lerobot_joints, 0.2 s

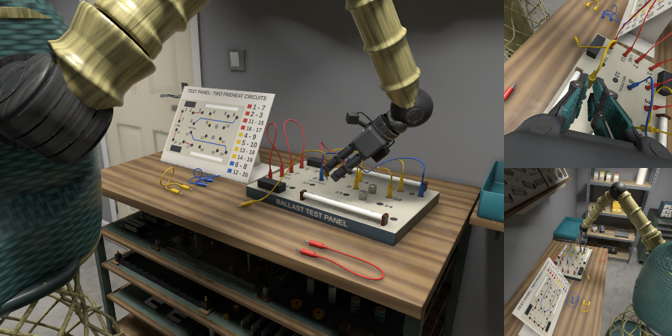R joints 135 15 -16 101 -143 68 -153, 670 -322 123, -20 67 -72, 96 28 0, 11. Torso joints 638. Base. Camera -119 -817 441, 67 67 -33, 70 -71 -2
{"j1.pos": 135.0, "j2.pos": 14.7, "j3.pos": -15.7, "j4.pos": 100.7, "j5.pos": -142.9, "j6.pos": 68.4, "j7.pos": -153.3, "grip.pos": 10, "t1.pos": 638.5, "forward.pos": 0.0, "left.pos": 0.0, "turn_left.pos": 0.0}

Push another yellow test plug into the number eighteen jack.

{"j1.pos": 132.4, "j2.pos": 15.5, "j3.pos": -15.0, "j4.pos": 100.0, "j5.pos": -142.4, "j6.pos": 66.3, "j7.pos": -154.7, "grip.pos": 0, "t1.pos": 638.7, "forward.pos": 0.1, "left.pos": 0.0, "turn_left.pos": 0.0}
